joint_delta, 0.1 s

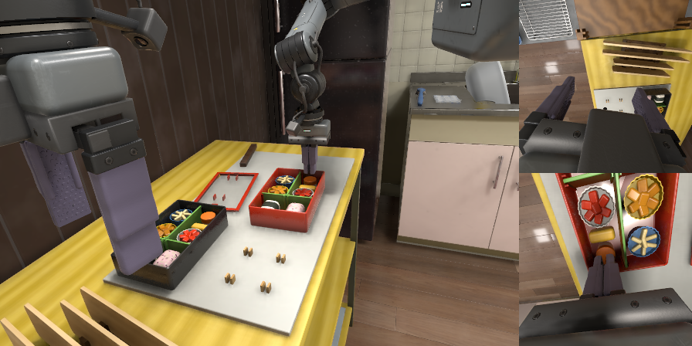R joints 84 41 -115 124 -68 -20 -93, 321 -186 930, 0 0 -100, 99 -13 0, 5. L joints 142 64 -144 112 -78 17 -166, 420 420 1151, 0 0 -100, 90 -43 0, 94. Torso joints 686. Base. Camera 244 593 1279, 24 -88 -41, -97 -23 -8

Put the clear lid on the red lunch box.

R505500503504494505504502 L499500500500501499500500 B500500500
